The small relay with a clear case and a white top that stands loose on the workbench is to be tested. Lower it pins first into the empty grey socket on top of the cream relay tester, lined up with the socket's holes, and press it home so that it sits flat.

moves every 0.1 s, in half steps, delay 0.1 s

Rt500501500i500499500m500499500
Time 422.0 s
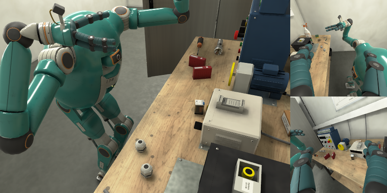C538 R469554402597507523520527406126t500425646i512574647m488574647e396616357 L496540480453529417413503550126t500575645i512426647m488426647e543593546

R505506493t500509500i500491500m500491500
R513514484500502500500t500512500i500488500m500488500
R526524473498504500500t500511500i500489500m500489500
R535534466496506501500t500508499i500490499m500490499
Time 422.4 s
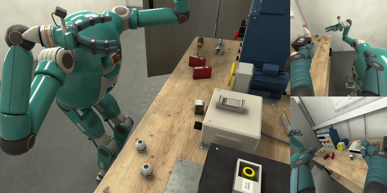C538 R472556399597507522519527406111t500435646i512563647m488563647e396618358 L496540480453529417413503550126t500575645i512426647m488426647e543593546

R546546460496510501500t500506500i500489500m500489500
R560556457494512503500t500506500i500489500m500489500
R569562464493512507500t500506500i500488500m500488500
R573564475491514510500t500507500i500489500m500489500
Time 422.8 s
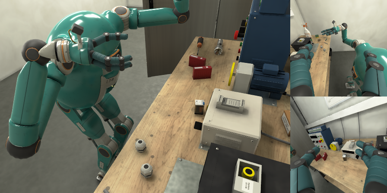C538 R483567390598510515512524404091t500443646i512551647m488551647e396627361 L496540480453529417413503550126t500575645i512426647m488426647e543593546

R577566487490514514500t500508500i500489500m500489500
R579566497491514520500t500509500i500495500m500495500
R578562507492512524500t500509500i500495500m500495500
R578560517491512530500t500509500
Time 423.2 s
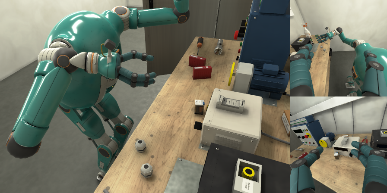C538 R501581388597522504500518402070t500453646i512540647m488540647e398625360 L496540480453529417413503550126t500575645i512426647m488426647e543592546

R573556524492510534500t500502499i500495499m500495499e566412471
R567552527494508534500t500521496i500481496m500481496e584426482
R561548526496508535500t500506499i500496499m500496499e596442492
R555542527498506537500t500500501i500505501m500505501
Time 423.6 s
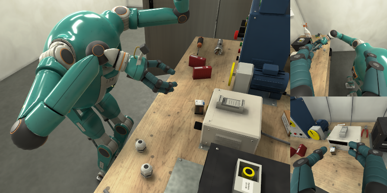C538 R516595392589546495490510401045t500467644i512529645m488529645e412608354 L496540480453529417413503550126t500575645i512426647m488426647e543592546

R549538528498504537500
R543536527498502537500t500495501
R541536528500500536500
R539534526500500536500
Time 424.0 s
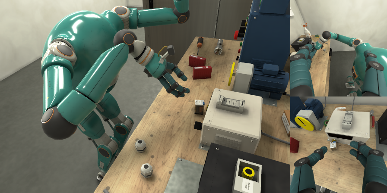C538 R526604398573568492485505401058t500462646i512537647m488537647e435602357 L497540480453529417413503550126t500575645i512426647m488426647e543592546

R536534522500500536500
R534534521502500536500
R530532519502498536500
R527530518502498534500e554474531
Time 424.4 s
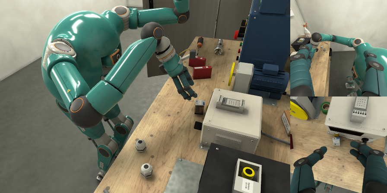C538 R534612403550586493484502401059t500461646i512537647m488537647e453599364 L496540480453529417413503550126t500575645i512426647m488426647e543592546

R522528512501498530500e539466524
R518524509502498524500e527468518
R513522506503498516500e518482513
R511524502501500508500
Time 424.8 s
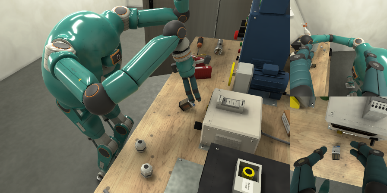C538 R538618406531595495485500401059t500461646i512537647m488537647e462593370 L497540480453529417413503550126t500575645i512426647m488426647e543592546

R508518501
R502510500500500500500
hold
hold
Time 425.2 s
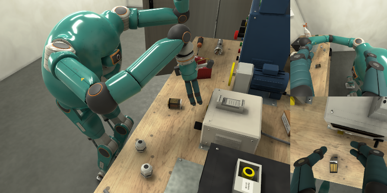C538 R539621406529596496485500401059t500461646i512537647m488537647e464593371 L496540480453529417413503550126t500575645i512426647m488426647e543592546

R500498500500500500500
R494498503501500504500
R487500508502502510500e505482503
R482500513503502518500e509470507
R476500516504502522500e512466510
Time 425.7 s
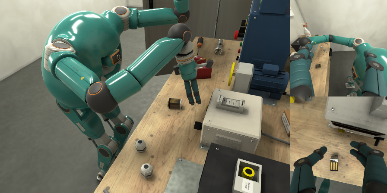C538 R538621407525597496485500401059t500461646i512537647m488537647e464592371 L496540479453529417413503550126t500575645i512426647m488426647e543593546

R475502518505504528500e515468514
R473504519505504532500e519468519
R472508517506504534500e520474521
R476506516505504532500e520478521
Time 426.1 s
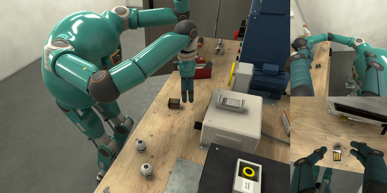C538 R532621411505600499482500402059t500461646i512537647m488537647e467585374 L496540480453529417413503550126t500575645i512426647m488426647e543593546

R482510513505504528500e517480519
R487512508504502524500e515484518
R493510505503502516500e508484513
R494512503502502510500e503494506
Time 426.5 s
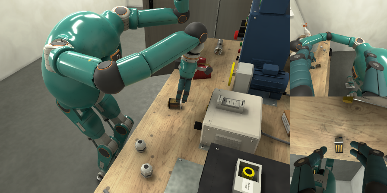C538 R527623414484599503480500402059t500461646i512537647m488537647e471580378 L496540480453529417413503550126t500575645i512426647m488426647e543592546

R498506500e502498502
hold
R500500500
hold
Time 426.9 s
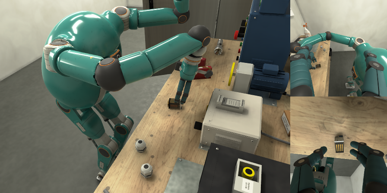C538 R526625414480598504479500402059t500461646i512537647m488537647e472579379 L497540480453529417413503550126t500575645i512426647m488426647e543593546

Rt500501500
R498510498t500504500i500497500m500497500
R496520499t500502500i500498500m500498500e495500495
R494528499t500504499i500496499m500496499e491492493
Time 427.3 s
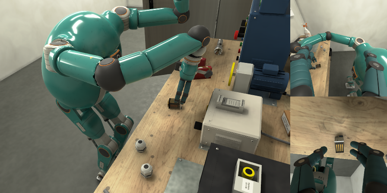C538 R526626414480598504479500402058t500462646i512537647m488537647e472579379 L496540480453529417413503550126t500575645i512426647m488426647e543592546

R492530501t500503500i500497500m500497500
R492532501t500502500i500499500m500499500
R494532501t500506499i500496500m500496500
R496522501t500501500i500499500m500499500
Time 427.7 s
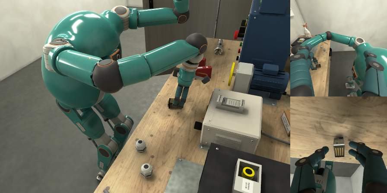C538 R524632414480598504479500402051t500466645i512534646m488534646e470580377 L496540480453529417413503550126t500575645i512426647m488426647e543593546

R496516501t500505499i500496499m500496499
Rt500500501i500498500m500498500
Rt500503500i500497500m500497500
R500500500
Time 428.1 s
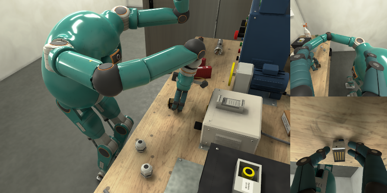C538 R524636414480598504479499402044t500470645i512531646m488531646e470582377 L496540480453529417413503550126t500575645i512426647m488426647e543593546

Rt500505500i500496500m500496500
Ri500496500m500496500
Rt500504500i500496500m500496500
Rt500504500i500496500m500496500
Rt500504500i500496500m500496500
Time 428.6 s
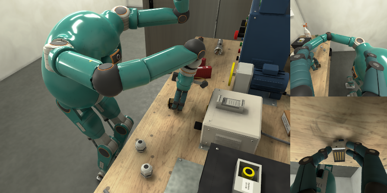C538 R524636414480598504479500402034t500475645i512526646m488526646e470582377 L496540480453529417413503550126t500575645i512426647m488426647e543593546

Rt500504500i500496500m500496500
Rt500504500i500496500m500496500
Rt500502500i500496500m500496500
Ri500499500m500499500
Rt500505498i500497499m500497499
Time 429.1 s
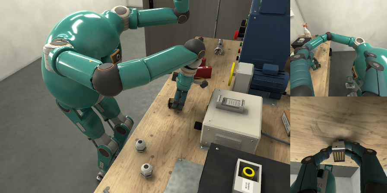C538 R524636414480598504479500402026t500478646i512521646m488522646e470582377 L496540480453529417413503550126t500575645i512426647m488426647e543593546

Rt500510496i500494498m500494498
Rt500511496i500493498m500493498
Ri500492498m500492498
hold
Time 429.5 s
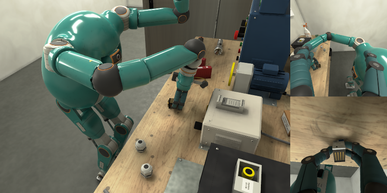C538 R524636414480598504479500402024t500480645i512521646m488521646e470582377 L496540480453529417413503550126t500575645i512426647m488426647e543593546

hold
R500490500500500498500
R498480500499498492500
R498474500497494484500
R498474500496492478500
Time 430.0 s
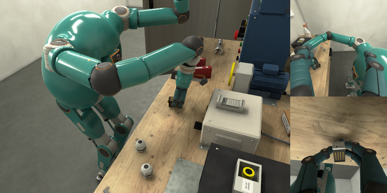C538 R524633415484599503480500402024t500480645i512521646m488521646e469581376 L497540480453529417413503550126t500575645i512426647m488426647e543593546

R496474501497490472500
R496474501497490468500
R496478501496488466500
R496482501496488464500
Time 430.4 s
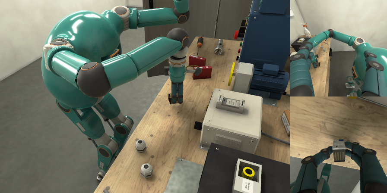C538 R523628415506600499488500401024t500480645i512521646m488521646e462577371 L497540480453529417413503550126t500575645i512426647m488426647e543593546

R494488501498488466500
R494490501498488466500
R494494499498488466500
R494498499500488465500
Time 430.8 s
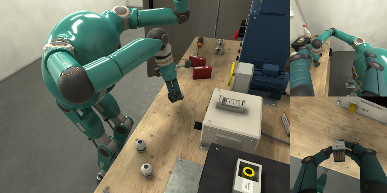C538 R523625415533594499497500400024t500480645i512521646m488521646e452576364 L497540480453529417413503550126t500575645i512426647m488426647e543593546

R496500499502488465500e443506473
R496502499502488465500
R496502499502488465500
R496502499504488465500
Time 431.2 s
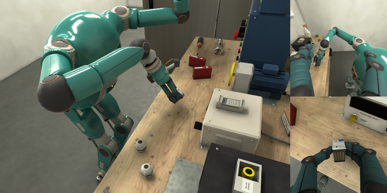C538 R523625414557582504506500400024t500480645i512521646m488521646e440578359 L496540480453529417413503550126t500575645i512426647m488426647e543593546

R494502499504488465500
R496502499504488465500
R496502499506488464500
R496502499508488464500
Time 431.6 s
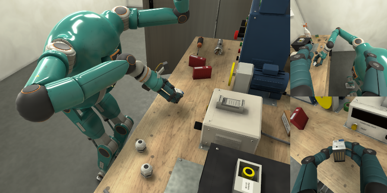C538 R522625414576564512516500401024t500480645i512521646m488521646e427582355 L496540480453529417413503550126t500575645i512426647m488426647e543593546

R498502498508488464500
R498504500506490466500
R498508500506492473500
R498510502505492481500e475544498
